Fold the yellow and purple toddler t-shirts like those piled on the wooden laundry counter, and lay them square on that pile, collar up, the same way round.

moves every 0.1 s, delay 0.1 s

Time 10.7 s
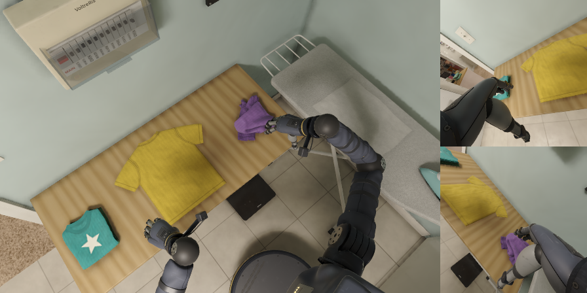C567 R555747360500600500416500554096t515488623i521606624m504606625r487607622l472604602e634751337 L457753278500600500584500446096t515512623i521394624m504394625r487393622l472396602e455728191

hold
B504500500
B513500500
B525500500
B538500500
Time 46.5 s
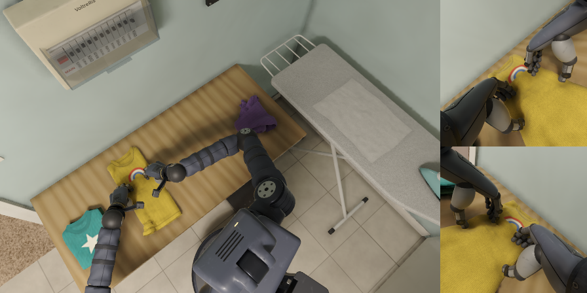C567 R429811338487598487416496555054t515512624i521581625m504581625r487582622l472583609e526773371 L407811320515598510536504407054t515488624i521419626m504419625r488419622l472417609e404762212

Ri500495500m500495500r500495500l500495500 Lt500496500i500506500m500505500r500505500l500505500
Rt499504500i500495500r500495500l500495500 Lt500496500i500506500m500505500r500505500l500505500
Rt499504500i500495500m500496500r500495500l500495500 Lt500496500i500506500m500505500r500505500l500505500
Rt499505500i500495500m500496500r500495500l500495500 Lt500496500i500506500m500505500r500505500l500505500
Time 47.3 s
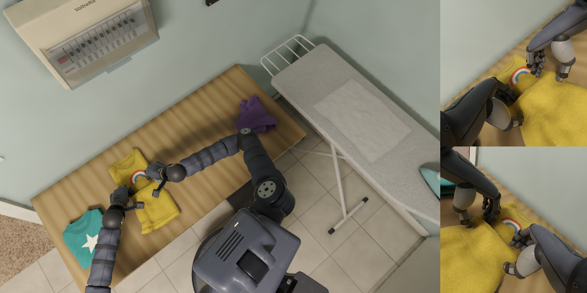C567 R429811338487598487416496554037t515518624i521568625m504571625r487570622l472570609e526773371 L407811320515598510536504407033t516480624i521434626m504431625r488431622l473430609e404762212

Rt499506500i500495500m500496500r500494500l500495500 Lt499495500i500507500m500505500r500505500l500505500
Rt499506500i500495500m500496500r500494500l500495500 Lt499495500i500507499m500505500r500505500l500505500
Rt499506500i500495500m500496500r500494500l500495500 Lt500494500i500507499m500505500r500505500l500505500
Rt499506500i500495500m500496500r500494500l500495500 Lt500494500i500507500m500505500r500505500l500505500
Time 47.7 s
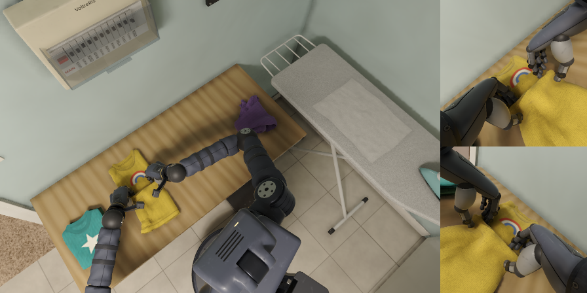C567 R429811338487598487416496554027t516522625i521562625m504567625r487563622l472563609e526773371 L407811320515598510536504407023t515476625i521442626m504436625r488436622l472436609e404762212

Rt499507500i500495500m500496500r500494500l501494500 Lt500493500m500505500r500505500l500505500
Rt499507500i500495500m500495500r500494500l501494500 Lt500493499i500507499m500505500r500505500l500506500
Rt499508500i500494500m500495500r500494499l500494500 Lt499493499i500507498m500505500r500505500l500506500
Rt499508499i500494499m500495500r500493499l500495500 Lt499492499m500505500r500505500l500506500
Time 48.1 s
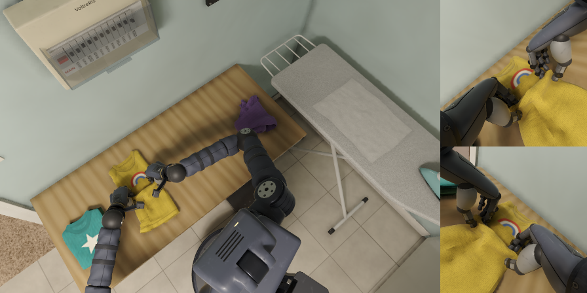C567 R429811338487598487416496554017t516527625i521556626m504562625r487556622l473556609e526773371 L407811320515598510536504407012t516471625i521447626m504442625r488442622l472443609e404762212

Rt499509499i500493499m500495500r500494500l500495500 Lt499495500m500505500r500505500l500506500
Rt499508499i500494499m500495500r500495500 Lt500498499i499502499m500505500r500506500
Rt499503500i500494499m499495500 Lm500505500r500506500
Rt499502499m499494499l500499500 Lm500506499r500505499
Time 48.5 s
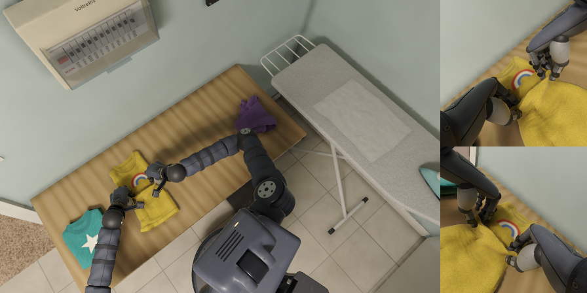C567 R429811338487598487416496554007t516532625i521552626m505557626r487549622l472550609e526773371 L407811320515598510536504407007t515470625i522449626m504447626r488448622l472450610e404762212

Ri499497499m500493499 L499505499499500500500t500495499m500504499
Rm500493499 Lt501482495i499508497m500503498
Rt499507499i500497499m500498499 Lt502470489i499514494m500506496r500501500
Rt501520494i499490496m500496497 Lt504463484i498519491m500509495
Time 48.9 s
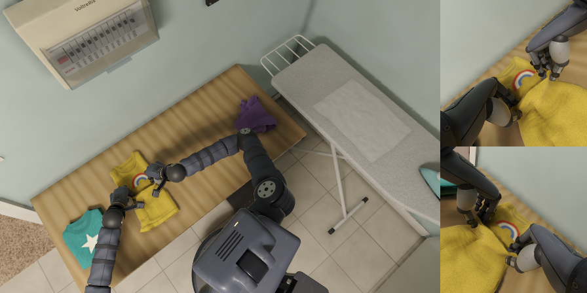C567 R429811338487598487416496554006t516530625i521550625m504553626r487547622l472549609e526773371 L407811320515598510536504407006t516470625i521449626m504449626r488452621l472451609e404762212

Rt503532488i498484493m501493496
Rt504538483i497480490m501490495
Re500498501 Lt503465484i496521490m502510495
R500505501m501490495
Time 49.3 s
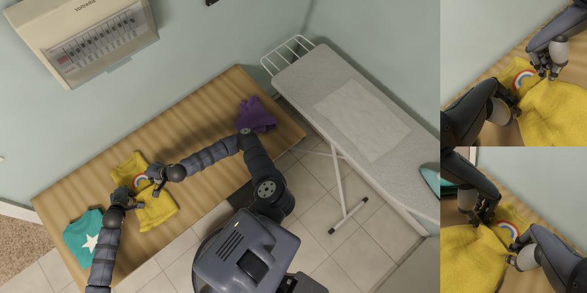C567 R429811338487598487416496554003t516533625i522550625m504553626r487547622l472549609e526773371 L407811320515598510536504407003t516467624i522448626m503449625r488453622l472451609e404762212

Rt503536483 Lt503465484m502511495
R501505501 Lm500511495
hold
L499505499
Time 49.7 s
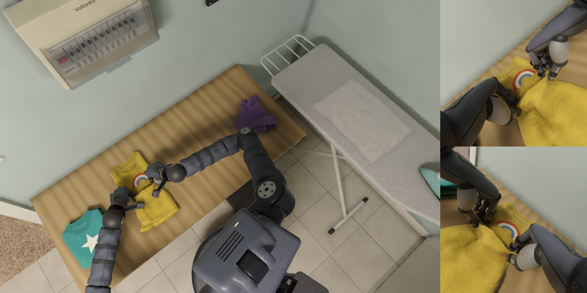C567 R429811338487598487416496554002t517534625i522551626m505553626r487547621l472549609e526772371 L407811320515598510536504407003t517466624i523448626m506449626r488453622l472451609e404762212

Li496522490
Ri496478489 Lt503464484m502511495
hold
Lt504463483i497522490
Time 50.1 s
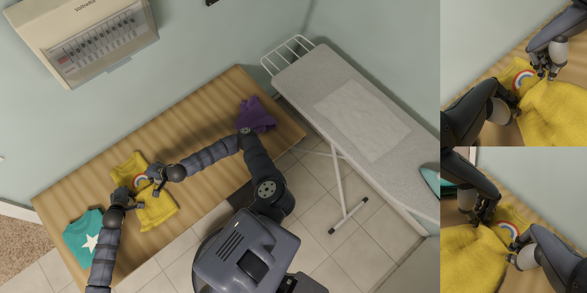C567 R429811338487598487416496554002t517534625i522551626m505553626r487547621l472549609e526772371 L407811320515598510536504407003t516467625i522449626m503450625r488453622l472451609e404762212

Lm502511495
hold
hold
Lm503511494
hold
hold
Lt504462483
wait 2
R500495501 L497495498t504462482
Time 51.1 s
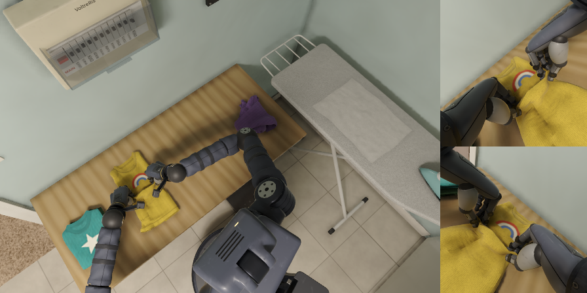C567 R429811338487598487416496554002t517534625i523551626m505553626r487547621l472549609e526772371 L407811320515598510536504407002t515467625i521449626m502450626r488453621l472451609e404762212

R500484502 L497485499e496489499
R500477502 L497477500m503512494
R500474502 L498475500
R500475502 L499475501
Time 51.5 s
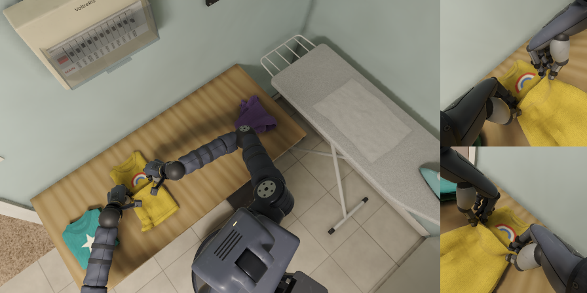C567 R429804338487598487416496554002t517535625i523551626m505553626r487547622l472549609e525770372 L406804320515598509536503407002t516467625i521449626m506450626r488453621l472451609e403758212

R499475502 L498475502
R498476502 L498476503
R497476503 L498476503
R498475503 L498475503
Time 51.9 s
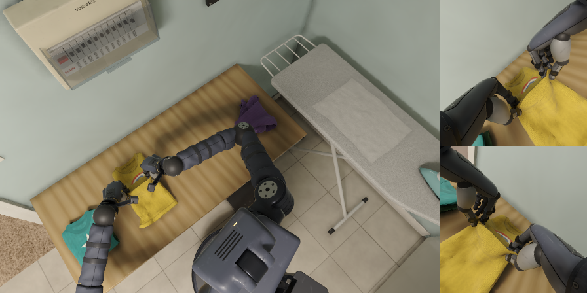C567 R428793339488598487416496555002t517535625i523551626m505553626r487547622l472549609e522766374 L405793321515598510536504407002t516467625i521449626m508450626r488453621l472451609e402754213

R498476503e494486505 L497475503
R497476503 L497476503
R497476504 L497476503
R498475503 L498476502e497484503
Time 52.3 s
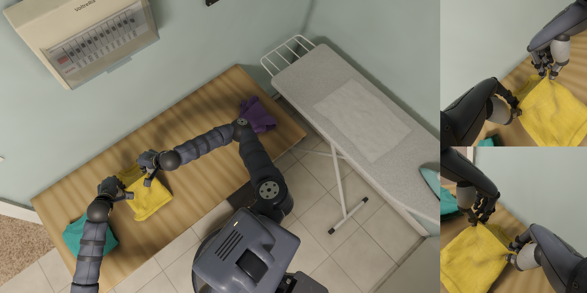C567 R427783341488598487416496555002t517535625i523551626m505553626r487547622l472549609e519761376 L404783323515598510536504407002t516467625i521449626m508450626r488453621l472451609e400749215

R498476502 L497475502
R498475502 L497476502
R497476502 L497476502
R496476502 L496476501
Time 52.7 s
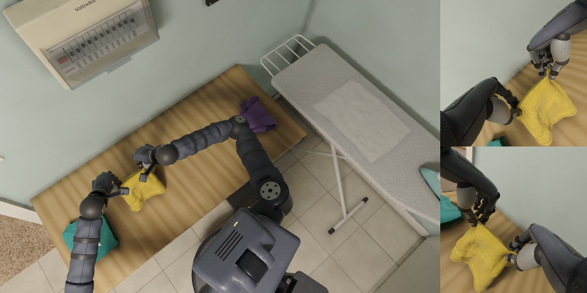C567 R426772342487598487416496555002t517535625i523551626m505553626r487547622l472549609e516756376 L403772324515598509536503407002t516467625i521449626m508450626r488453621l472451609e399743217

R496476501 L495476500
R495476500 L495476500
R494476499 L494476500
R492477498 L491477498
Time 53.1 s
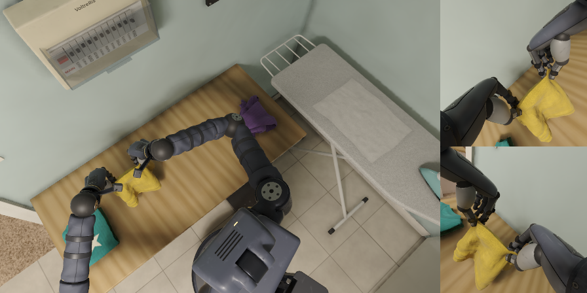C567 R424762342487598487416496555002t517535625i523551626m505553626r487547622l472549609e512751376 L401761324515598510536504407002t517467625i521449626m508450626r488453621l472451609e399738219

R489479496 L488479495
R486482494 L486481493
R484483491 L484484491
R483485490 L482485490
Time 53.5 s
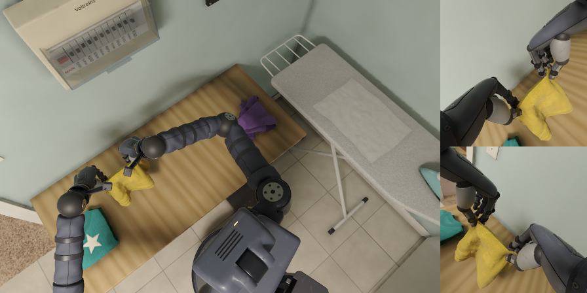C567 R418753340488598487416497555002t517535625i523551626m505553626r487547622l472549609e504746374 L396753322515598509536503407002t517467625i521449626m508450626r488453621l472451609e399733219

R484488491 L483487491
R490493494 L490492494
R497497498
hold
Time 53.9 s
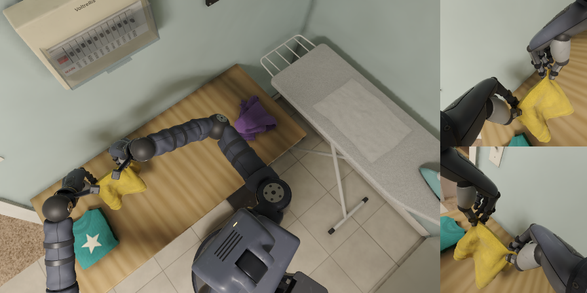C567 R413749337488598487416497554002t517535625i523551626m505553626r487547622l472549609e497743370 L390749318515598510536503407002t517467625i521449626m508450626r488453621l472451609e399731217

hold
L500500500
hold
hold
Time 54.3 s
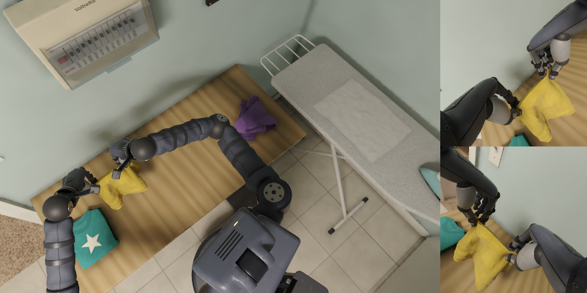C567 R413749337488598487416496555002t517535625i523551626m505553626r487547622l472549609e497742370 L390748319515598509536503407002t517467625i521449626m508450626r488453621l472451609e399731217

hold
hold
R500500500
hold
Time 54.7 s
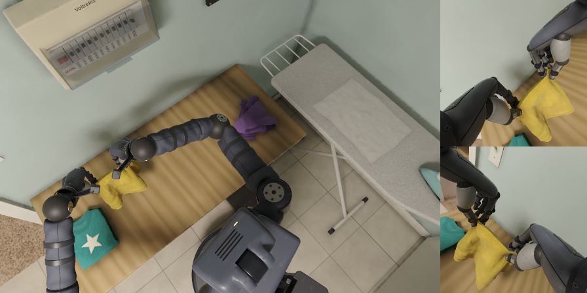C567 R413749337488598487416496555002t517535625i523551626m505553626r487547622l472549609e497742370 L390749319515598509536503407002t517467625i521450626m508450626r488453621l472451609e399731217

hold
hold
hold
hold
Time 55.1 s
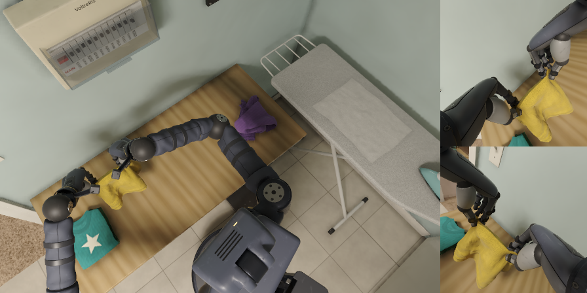C567 R413749337488598487416496555002t517535625i523551626m505553626r487547622l472549609e497742370 L390749319515598509536503407002t517467625i521450626m508450626r488453621l472451609e399731217

hold
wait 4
R490498494504500503500e494494497 L490499494504500503500
R480497488508500506500 L479498488507500506500
R475498485509500507500 L474497484509500507500e499506474
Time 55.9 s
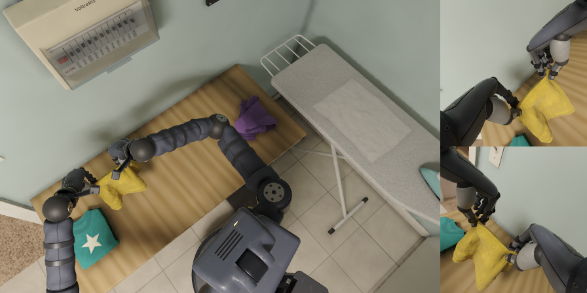C567 R411748336486598489416494554002t517535625i523551626m505553626r487547622l472549609e496742370 L389748318513598511536506407002t517467625i521449626m508450626r488453621l472451609e398732215

R475499485509500507500 L475498484509500507500e500507474
R477499486509500507500 L477499486509500507500e500507478
R478499487508500507500 L478500487508500507500
R478499487508500507500 L477499487508500507500
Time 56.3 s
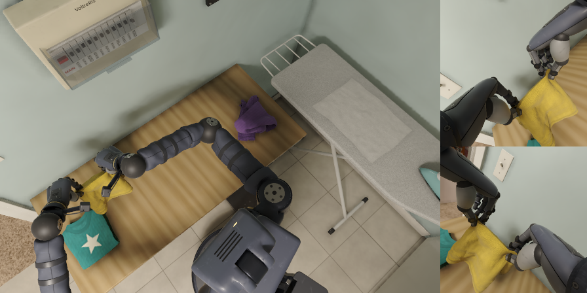C567 R400748330476597503418478552002t517535625i523552626m505553626r487547622l472549609e489739365 L378748312503597524534522409002t517467625i521449626m508450626r488453621l472451609e398735205

R478499486509500508500 L477499486509500507500
R478500486509500508500 L478501485509500507500
R479500486509500507500 L479501486509500507500
R480501487509500507500m500489494 L479501487509500507500
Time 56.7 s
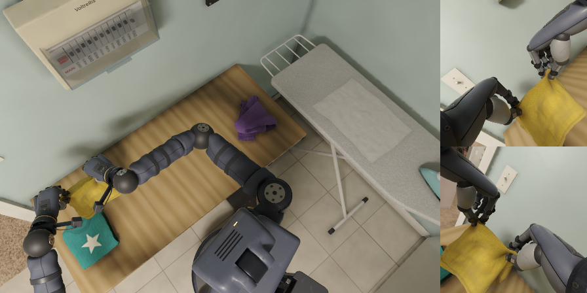C567 R390747325466593515421463549002t517536625i523552626m505553626r487547622l472549609e482739359 L367747307493593536531537412002t517467625i521449626m509450627r488453621l472451609e399739196

R480502487509500507500 L479501487509500507500
R479503486508500507500 L479502486509500507500
R479502486508500508500e488500484 L480503487509500507500
R480504487509500508500e489498485 L480504487508500507500
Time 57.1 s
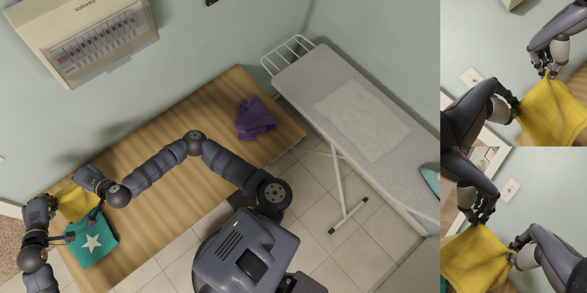C567 R381748320457586526425449543002t517536625i523552626m504553626r487547622l472549609e476739351 L358748301484586548526551418002t517466625i521449626m509450627r488453622l472451609e401744189

R481504488509500507500 L480504487508500507500
R482505487508500507500 L480505487509500507500
R481505486508499507500 L481506487509500507500
R481507486509500507500e490497482 L481507487509500507500
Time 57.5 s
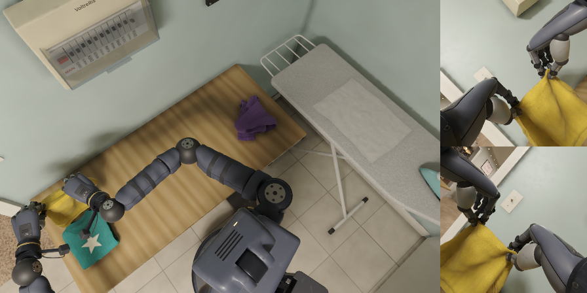C567 R372749314448577537432436536001t517536625i523552626m504553626r487547622l472549609e471739344 L349749296475577559520564426002t517466625i521449626m509450627r488453622l472451609e404750185

R483507488508500507500e490491483 L483506488508500507500
R490503493505500505500 L490504492505500504500
hold
L501499501
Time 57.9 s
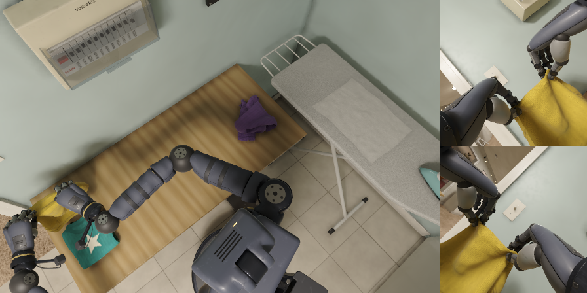C567 R364751310441567545438427528001t517536624i523552626m504553626r487547622l472549609e468738337 L342751291469568567515573433002t517466625i521449626m509450627r488453622l472451609e406757183

hold
hold
hold
R500500500
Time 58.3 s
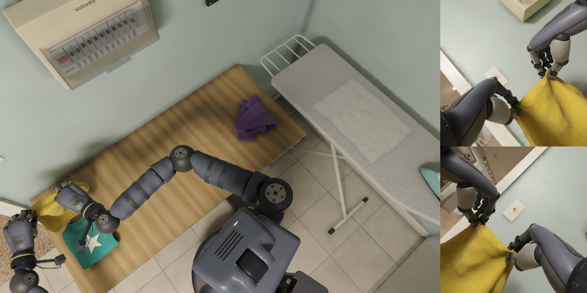C567 R364751310441567545438427528001t517536624i523552626m504553626r487547622l472549609e468738337 L342751292469568567515573433002t517466625i521449626m509450627r488453622l472451609e406757184

hold
hold
hold
hold
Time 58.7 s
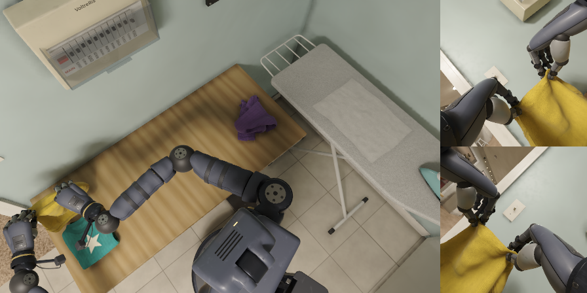C567 R364751310441567544438427528001t517536624i523552626m504553626r487547622l472549609e468738337 L342751292469568567515573433002t517466625i521449626m509450627r488453622l472451609e406757184

hold
R497507505 L496507504
R493514509 L493514509
R492520509 L492520509
R495521506 L494520506e502509507
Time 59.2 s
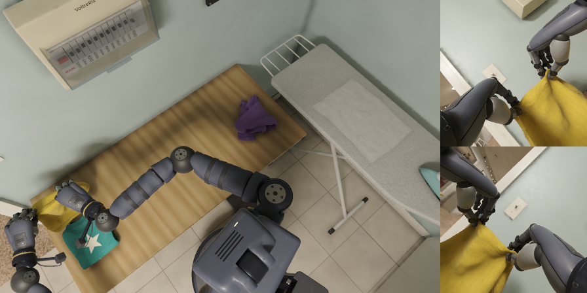C567 R362755312441567545438427528001t517536624i523552626m504553626r487547622l472549609e468740337 L340755294469568567515573433002t517466625i521449626m509450627r488453622l472451609e406759186

R500521501 L499521501e504509501
R503518497 L503520496
R507515491 L508514491
R511509487501500500500e500504498 L511509487501500501500
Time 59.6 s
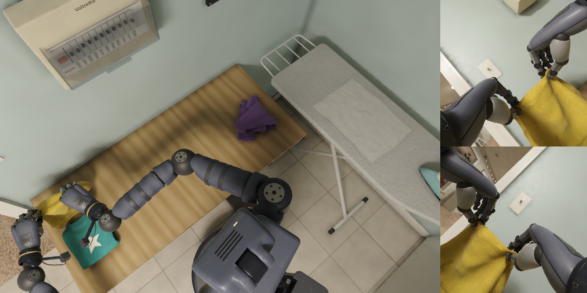C567 R362764312441567545438427528001t517536624i523552626m504553626r487547622l472549609e468744337 L340764294469568567515573433002t517466625i521449626m509450627r488453622l472451609e408763188

R514504484501500501500e499501498 L513504484
R515501483501500501500 L514501483501500501500
R515501483 L514500482
R514501483501500500500 L514501482
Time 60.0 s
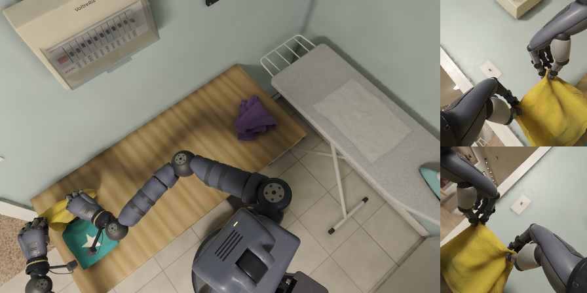C567 R368766305440566545439426527001t517536624i523552626m504553626r487547622l472549609e468746336 L345766287468566568514574434002t517466625i521449626m509450627r488453622l472451609e411765179

R514502483 L514502483501500500500
R514503482501500501500 L514503483501500501500
R514504483e500513493 L514504483
R514505483e501515493 L514505483501500500500
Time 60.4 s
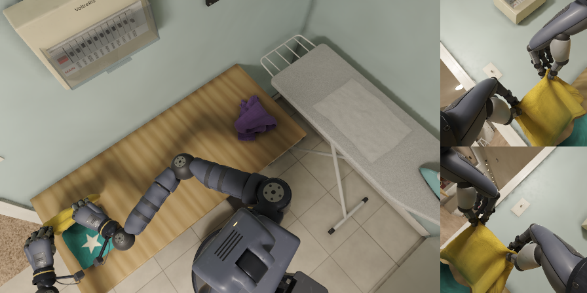C567 R374767298439565546439425526001t517536624i523552626m504553626r487547622l472549609e468748334 L351767279467565568513575435002t517466625i521449626m509450627r488453622l472451609e416765170

R514506484501501500500e500512492 L514506483501500501500
R513507484502501501500e501514491 L513508484501500501500
R513509484e503519491 L512509484501500501500
R513511485501500501500e503518491 L512511485501501501500
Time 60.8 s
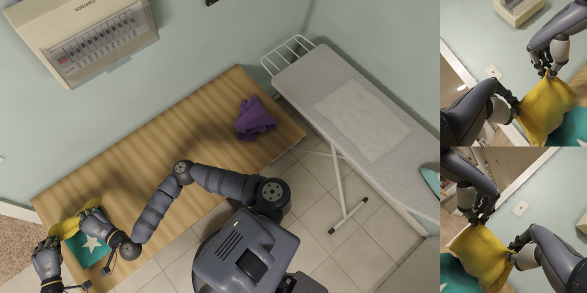C567 R380770290439564547440424525001t517536624i523552626m504553626r487547622l472549609e468754330 L357770272466564569513576436002t517466625i521449626m509450627r488453622l472451609e422766162

R512512486e504518491 L512512486502501501500
R511512487501500501500e505520490 L511512487
R507508491501500501500e504514494 L507508492
hold
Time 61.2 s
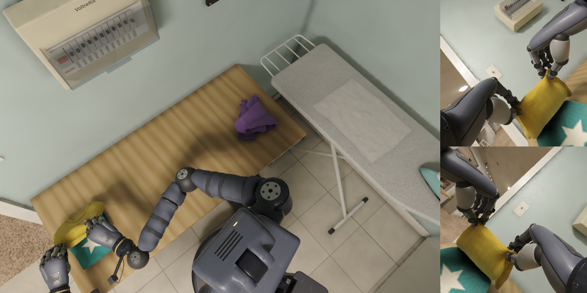C567 R385775285438562548441423524001t517536624i523552626m504553626r487547622l472549609e470763326 L362775266466562570511577437002t517466625i521449626m509450627r488453622l472451609e429771157

hold
hold
hold
hold
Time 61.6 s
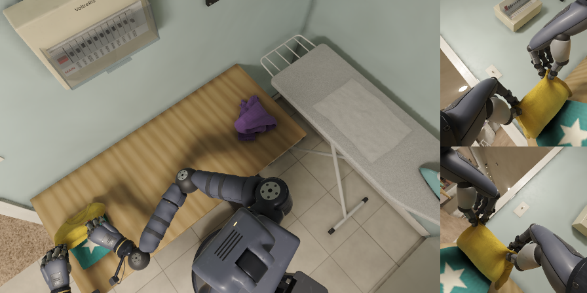C567 R385775284438562548441423524001t517536624i523552626m504553626r487547622l472549609e470764326 L362775266466562570511577437002t517466625i521449626m509450627r488453622l472451609e430772157

hold
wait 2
R505506495e504510495 L505506494
R510512489e507519491 L510512488
R512516486e507519489 L512515486
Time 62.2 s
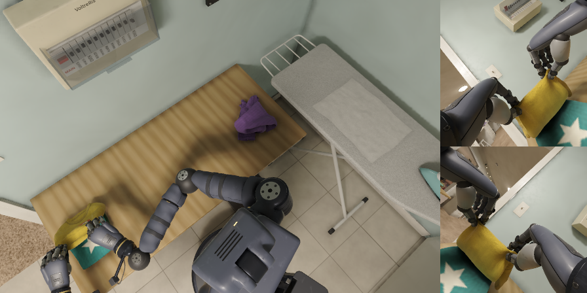C567 R385776284438562548441423524001t517536624i523552626m504553626r487547622l472549609e471765325 L363776265466562570511577437002t517466625i521449626m509450627r488453622l472451609e431772156

R511516487e507519489 L510515487
R509517489e509520488 L509517489
R509518490e509518489 L509518490
R508518490e510518489 L508518491
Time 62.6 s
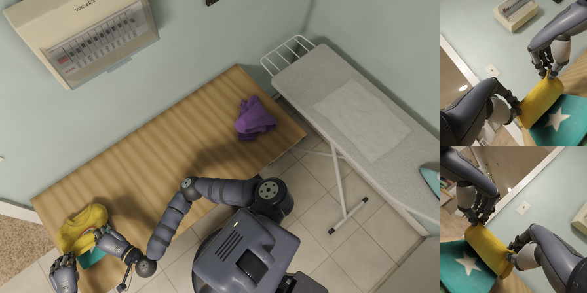C567 R390783278438562548441423524001t517536624i523552626m504553626r487547622l472549609e474774320 L367783260466562570511577437002t517466625i521449626m509450627r488453622l472451609e439777154

R508520490e511519489 L508519491
R507520491e510517490 L507520492
R506520493e511516490 L506521492
R506521494e513517490 L505521493
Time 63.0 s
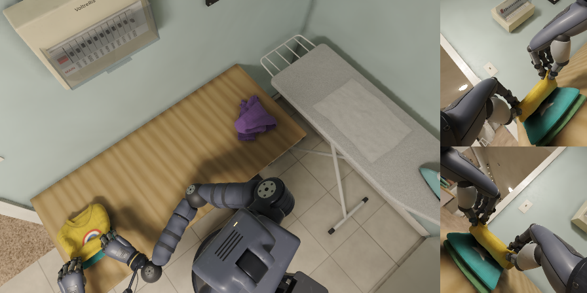C567 R393791274438562548441423524001t517536624i523552626m504553626r487547622l472549609e478782315 L371791256466562570511577437002t517466625i521449626m509450627r488453622l472451609e446782154

R506520494e511514491 L505519494
R504513496 L503512497
R501504499
hold
